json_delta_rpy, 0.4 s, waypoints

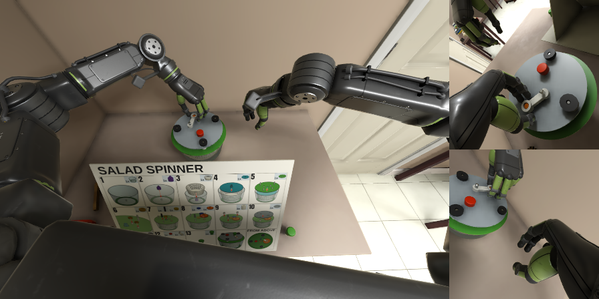R 452 -25 195, 0 0 -100, 82 57 0, 27, tips 15 26 124, 24 68 125, 6 68 125, -10 41 66, -22 39 60. L 501 183 141, 1 0 -100, 19 98 0, 28, tips 15 -25 125, 24 -68 126, 6 -68 125, -10 -41 61, -22 -40 55. Base. Head 9 56. Camera 94 11 561, 55 8 -83, 15 -99 0

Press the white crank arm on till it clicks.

{"right": {"position": {"x": -0.1, "y": 0.0, "z": 0.1}, "thumb": {"thumb_x": 0.2, "thumb_y": 0.1, "thumb_z": 0.0}, "index": {"index_x": 0.0, "index_y": 0.7, "index_z": 0.0}, "middle": {"middle_x": 0.0, "middle_y": 0.7, "middle_z": 0.0}, "ring": {"ring_x": 0.0, "ring_y": 0.0, "ring_z": -0.2}, "little": {"little_x": 0.5, "little_y": 0.2, "little_z": -0.5}}, "left": {"position": {"x": 1.5, "y": 6.2, "z": 15.4}, "thumb": {"thumb_x": 0.1, "thumb_y": -0.3, "thumb_z": 0.0}, "index": {"index_x": 0.0, "index_y": -0.4, "index_z": 0.1}, "middle": {"middle_x": 0.0, "middle_y": -0.1, "middle_z": 0.0}, "ring": {"ring_x": 0.0, "ring_y": 0.4, "ring_z": 3.3}, "little": {"little_x": 0.4, "little_y": 0.8, "little_z": 4.1}}, "base": {"forward": 0.1, "left": 0.0, "turn_left": 0.0}}
